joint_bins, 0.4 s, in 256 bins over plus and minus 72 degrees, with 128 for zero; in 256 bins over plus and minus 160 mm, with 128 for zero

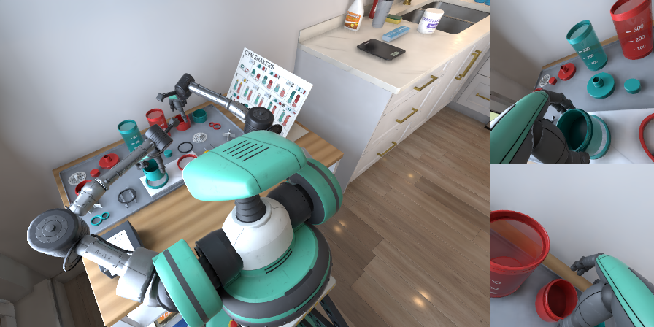R joints 117 11 -82 37 70 -67 27, 808 -122 79, 0 -1 -100, 100 0 0, 94, tips 15 -8 124, 24 101 125, 6 101 126, -10 40 66, -22 39 59. L joints 132 38 -94 111 73 -100 99, 564 111 96, 0 -1 -100, -86 -51 1, 65, tips 15 -8 124, 24 -88 125, 6 -87 125, -10 -42 56, -22 -42 51. Torso joints 87. Base. Camera -116 193 786, 53 -39 -75, -61 -79 -2

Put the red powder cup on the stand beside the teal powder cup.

125 129 128 130 127 130 129 249 128 128 128 128 128 128 128 128 128 128 128 128 128 128 128 124 129 126 130 124 131 130 133 128 128 128 128 128 128 128 128 128 128 128 128 128 128 128 128 128 128 128
